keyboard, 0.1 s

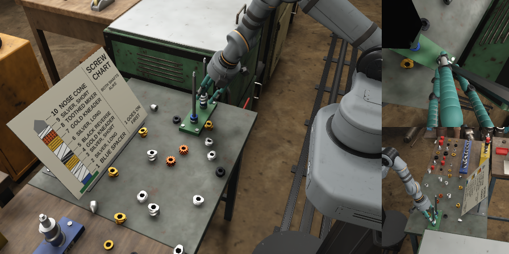R 49 762 942, -34 91 24, -74 -42 53, 46. Base. Camera 841, 0 70 71, 100 1 0

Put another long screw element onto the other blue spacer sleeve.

> d1 r1 z3
